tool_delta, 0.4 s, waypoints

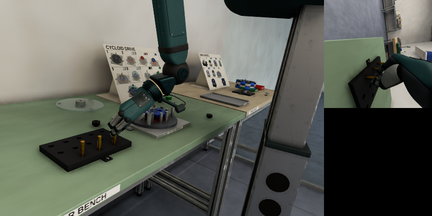R -99 244 569, -53 82 23, -43 -2 -90, 0, tips 15 38 124, 16 57 126, 7 44 69. Base. Camera 297, 3 27 96, 99 -12 0

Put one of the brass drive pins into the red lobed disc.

R486490482501500502500t501510497i501491496m500500497 B500500500
